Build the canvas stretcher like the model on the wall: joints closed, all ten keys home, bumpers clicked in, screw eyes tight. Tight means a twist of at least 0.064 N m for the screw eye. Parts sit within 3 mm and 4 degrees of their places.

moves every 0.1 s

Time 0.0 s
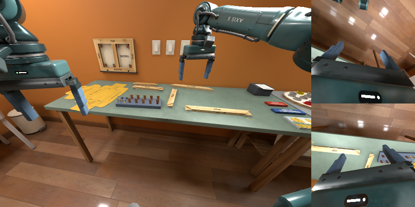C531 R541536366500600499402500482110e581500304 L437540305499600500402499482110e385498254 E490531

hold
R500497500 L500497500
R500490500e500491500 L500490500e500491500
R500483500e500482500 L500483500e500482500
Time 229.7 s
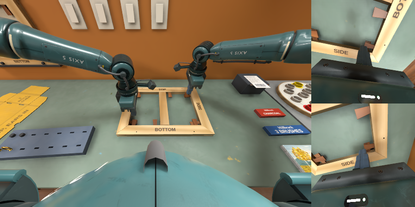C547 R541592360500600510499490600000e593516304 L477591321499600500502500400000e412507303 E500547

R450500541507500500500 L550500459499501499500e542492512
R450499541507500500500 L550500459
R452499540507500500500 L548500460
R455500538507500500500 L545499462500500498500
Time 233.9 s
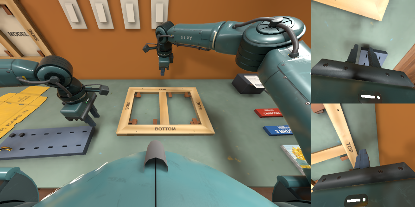C547 R509580383500597523499477597000e558519314 L438587311500600501503501400030e376517273 E500547

L435496512500499501500e474532455
L435496512
L435496512499499501500
L435496512
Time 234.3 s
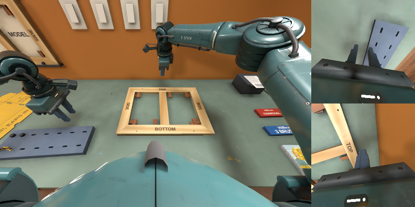C547 R509580383500597523499477597000e558519314 L409586316500600500504500400030e367529255 E500547

L435496512
L434496512500499501500
L435495512
L435495512500499500500
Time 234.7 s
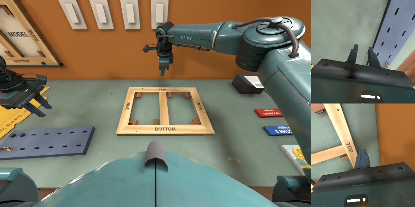C547 R509580383500597523499477597000e558519314 L382584320501600500505500400030e365534248 E500547

L436496512
L443496510
L452496509
L459497508500499501500
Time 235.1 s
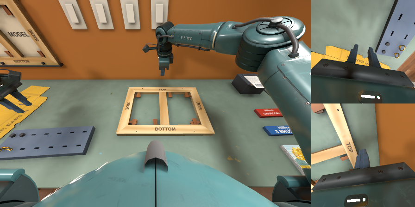C547 R509580383500597523499477597000e558519314 L362583323501600500505499400030e365534249 E500547

L465497508e503491512
L479498505
L492498502500500501500
hold
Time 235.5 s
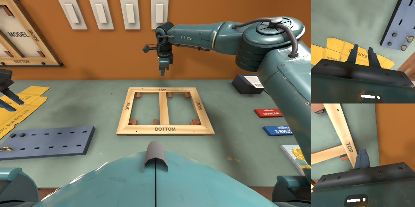C547 R509581383500597523499477597000e558519314 L352583325501600499506499400030e366532252 E500547

hold
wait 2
B499499500
B492495500
B479489501
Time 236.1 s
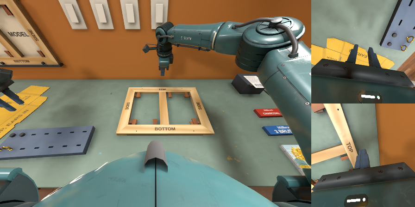C547 R509581383500597523499477597000e558519313 L352583325501600499506499400030e366531252 E500547

B465481501
B456476502
B454476502
B461479501
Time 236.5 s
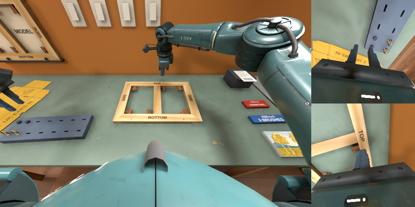C547 R508581383500597523499477597000e557519314 L352582325501600499506499400030e366531252 E500547

B473486501
B488494500
hold
hold
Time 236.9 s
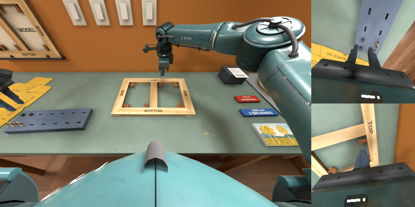C547 R509581383500597523499477597000e558519314 L352582325501600499506499400030e366532252 E500547

hold
hold
hold
hold
L500505501
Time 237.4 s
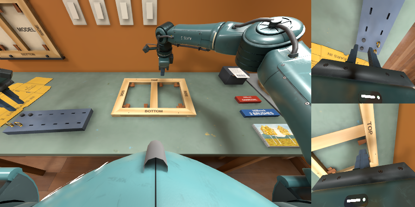C547 R509581383500597523499477597000e558519314 L352582325501600499506499400030e366531252 E500547

L500509503
L500512503
L501511503501501501500
L501507502
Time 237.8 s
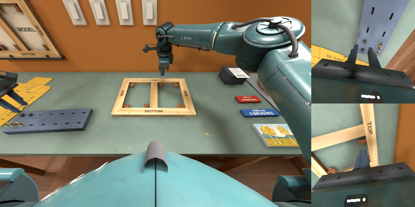C547 R509581383500597523499477597000e558519314 L352586326501600499506499400030e366532253 E500547

hold
hold
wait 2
L501507498500499500493
L502514496
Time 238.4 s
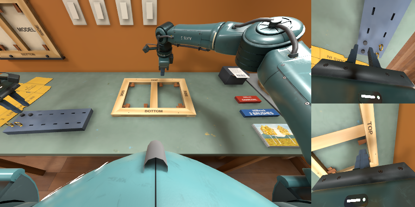C547 R509581383500597523499477597000e558519314 L353588326500600500506500400027e366532252 E500547

L503517496499499500500
L502516497
L501514499
L500512499
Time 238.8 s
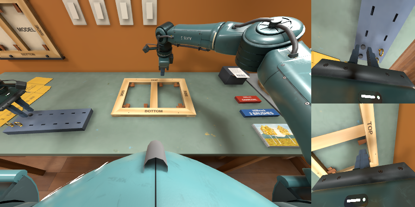C547 R509581383500597523499477597000e558519314 L353595324500600499507499400023e366534252 E500547

L500507500
hold
hold
L500500500500500499477
